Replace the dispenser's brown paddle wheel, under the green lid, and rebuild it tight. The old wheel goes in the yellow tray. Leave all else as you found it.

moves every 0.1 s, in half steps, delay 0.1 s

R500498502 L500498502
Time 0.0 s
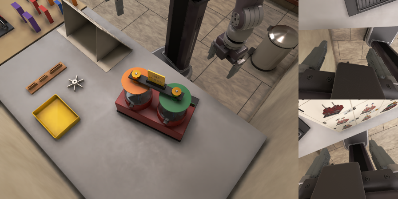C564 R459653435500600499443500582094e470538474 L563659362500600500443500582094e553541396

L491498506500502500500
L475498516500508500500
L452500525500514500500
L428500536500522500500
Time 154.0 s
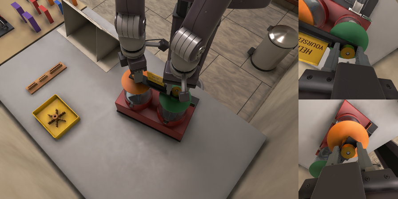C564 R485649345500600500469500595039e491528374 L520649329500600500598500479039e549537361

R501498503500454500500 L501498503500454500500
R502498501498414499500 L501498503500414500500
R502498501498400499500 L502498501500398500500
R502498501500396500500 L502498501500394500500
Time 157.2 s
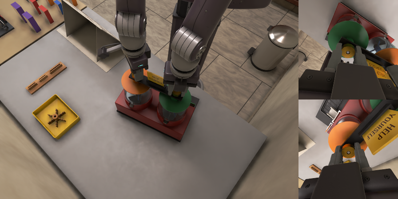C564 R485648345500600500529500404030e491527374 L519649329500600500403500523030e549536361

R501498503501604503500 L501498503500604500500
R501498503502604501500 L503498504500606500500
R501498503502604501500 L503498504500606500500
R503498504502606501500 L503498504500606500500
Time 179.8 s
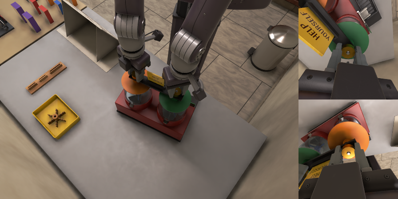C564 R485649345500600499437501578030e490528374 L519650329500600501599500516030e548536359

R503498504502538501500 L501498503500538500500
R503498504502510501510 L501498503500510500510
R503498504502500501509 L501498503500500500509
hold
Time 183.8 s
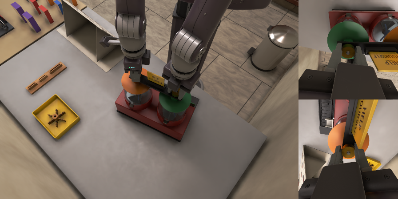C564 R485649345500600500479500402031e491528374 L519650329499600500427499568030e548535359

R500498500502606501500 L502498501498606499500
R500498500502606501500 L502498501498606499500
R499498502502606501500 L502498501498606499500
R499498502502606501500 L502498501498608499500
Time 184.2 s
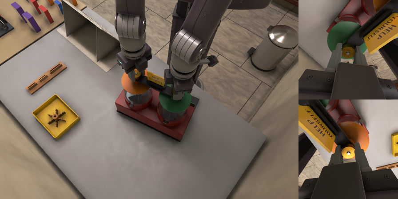C564 R485649345500600500415500448030e491528374 L519650329500600501499499600030e548536359

R499498502502606501500 L502498501498608499500
R499498502502608501500 L502498501500608500500
R501498503502606501500 L502498501500606500500
R500498504502606501500 L502498501499606502500
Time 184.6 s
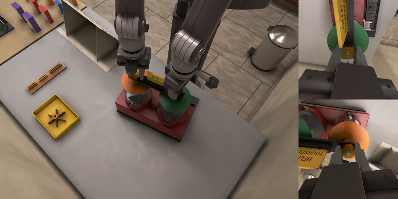C564 R485649345500600500404500527030e490528374 L519650329500600501573499569030e548536359

R500498504502606501500 L502498501499606502500
R500498504501606503500 L502498501499606502500
R500498504501582503500 L502498501499582502500
R501498503502538501500 L502498501500540500500
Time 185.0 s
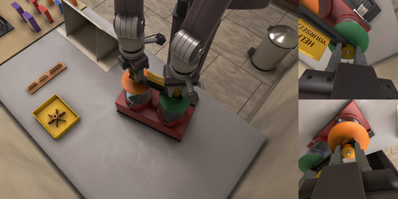C564 R485649345501600500453501589031e490528374 L519650329500600501600500495030e548536359

R501498503502512501510 L501498503
R501498503500502500509
hold
hold
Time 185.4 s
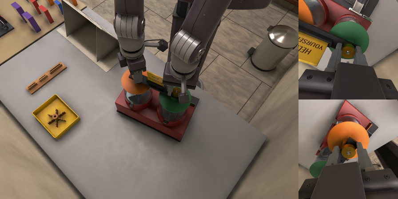C564 R485649345500600500469501595039e490528374 L519650329500600501598500479030e547536359

R501498503502480501500
R502498501500442500500
R502498501500418500500
R502498501500410500500
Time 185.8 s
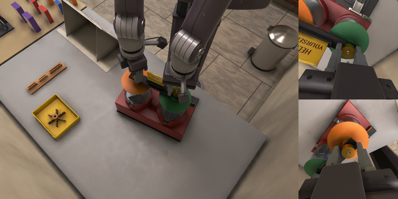C564 R485649345500600500443500582039e490528374 L519650329500600501598500478031e547536359

R504500502498410499500
R504500502498408499500
R501498503500432500500
R501498503500468500500
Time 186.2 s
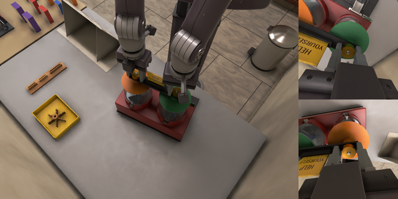C564 R485649345500600500406500534039e490528374 L519650329500600501598500478031e547536359

hold
hold
hold
hold
R502498501500500500482
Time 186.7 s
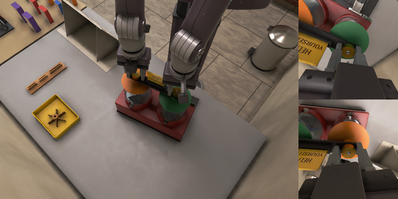C564 R485649345500600500402500520039e490528374 L519650329501600501598500478031e547536359

hold
hold
hold
R501498503500518500500
R501498503500548500500
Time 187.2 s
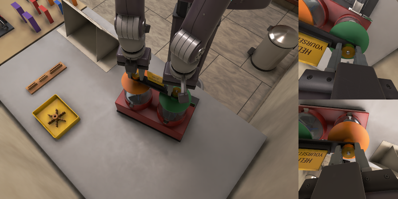C564 R485649345500600500402500520030e490528374 L519650329501600501598500478031e547536359

R501498503500570500500
R501498503500578500500
R501498503502578501500
R501498503502578501500
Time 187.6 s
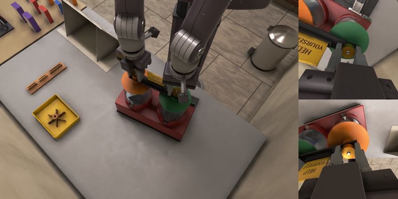C564 R485649345500600500421500561030e490528374 L519650329501600501598500478031e547536359

R501498503499560502500
R501498503499530502500
hold
hold
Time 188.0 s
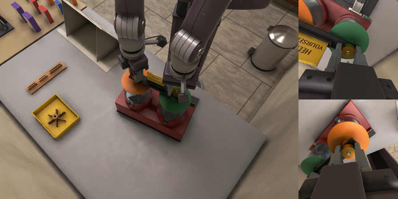C564 R485649345500600500451500587031e490528374 L519650329501600501598500478031e547536359

R501498503500504500510 L501500503499502502510
R501498503500502500509 L501500503499502502509
L501500503500502500500
R501498503500502500500
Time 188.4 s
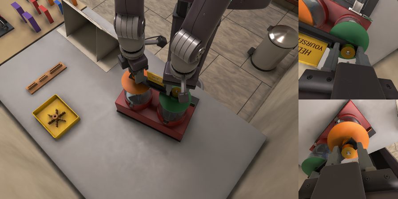C564 R485649345500600500452500588039e490528374 L519650329500600500597500478040e547536359

R502494501 L502494501
R501478503e501498498 L504478502e512492511
R499460506 L508458502
R490440524 L527440505
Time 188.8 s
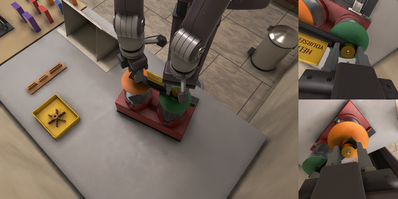C564 R484646345500600500453500588040e490525376 L519647329500600500597500477040e550533361

R477430544500500500540 L553430507500500500540
R464436565500500500540 L575434507500500500540
R457448575502500501540 L586448508500500500540
R464462562502500501522 L573462506501500498516
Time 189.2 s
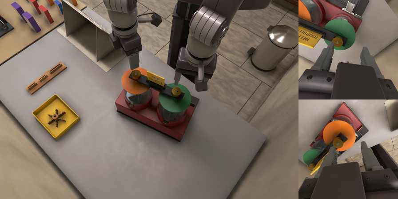C564 R479634354500600499453501588073e488515387 L530634330500600500597500477078e558523365

R474474541 L552474504
R487486520 L527488500
R496496507 L509496500
hold
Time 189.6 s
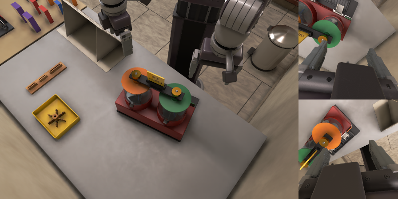C564 R473628364500600499453501588094e486510395 L541629331500600500597500477094e566517367

hold
hold
hold
hold
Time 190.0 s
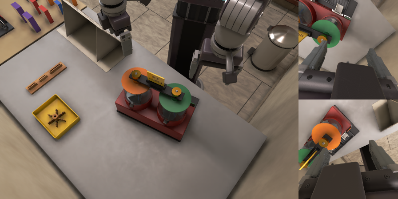C564 R473628364500600500453500588094e486510395 L541629330500600500597500477094e566517367

hold
hold
hold
R501498503
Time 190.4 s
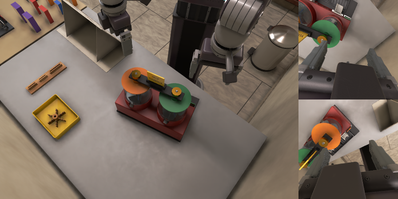C564 R473628364500600500453500588094e486510395 L541629330500600500597500477094e566517367

hold
hold
hold
hold
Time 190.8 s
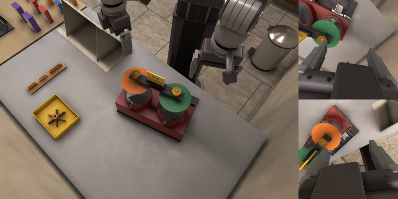C564 R473628364500600500453500588094e486510395 L541629331500600500597500477094e566517367

done
